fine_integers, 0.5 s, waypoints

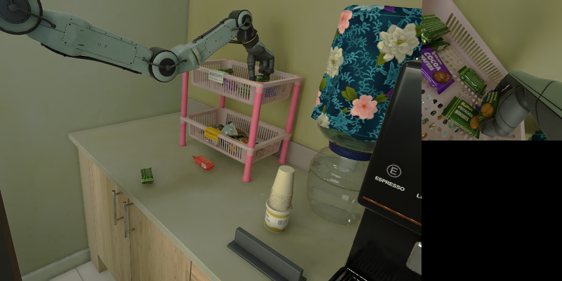R 837 -316 370, -5 -25 -97, 98 -20 0, 43, tips 20 14 148, 19 97 150, 8 54 76, -14 52 68. Base. Camera -292 -818 632, 77 49 -40, 56 -82 8
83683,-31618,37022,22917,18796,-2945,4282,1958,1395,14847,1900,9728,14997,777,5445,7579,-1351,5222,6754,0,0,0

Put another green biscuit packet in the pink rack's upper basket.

83707,-31645,36891,22915,18799,-2942,6205,1953,-54,14865,1964,11292,15019,777,5278,8695,-1347,4944,7756,-1,0,-2
